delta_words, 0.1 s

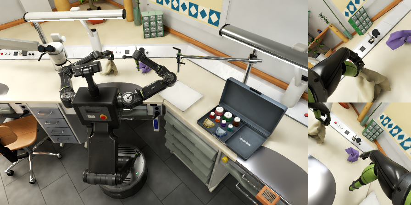R -187 987 1418, -1 98 18, 1 -18 98, 96, tips 15 -12 123, 23 106 124, 6 106 125, -10 40 66, -21 39 60. L -466 1076 1648, 14 93 33, -37 36 -86, 0, tips 17 -46 121, 23 -59 125, 5 -52 123, -10 -43 56, -22 -42 51. Base. Camera 1235, -4 71 70, 100 6 0

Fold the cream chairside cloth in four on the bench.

R right 0 tipaway 0t500500500i499500500m500500500r500500500l500500500 L left 7 up 31 near 8 tipaway 4 ccw 1 tipright 2t503475486i498518493m500510494r499501500l501500500 B500500500
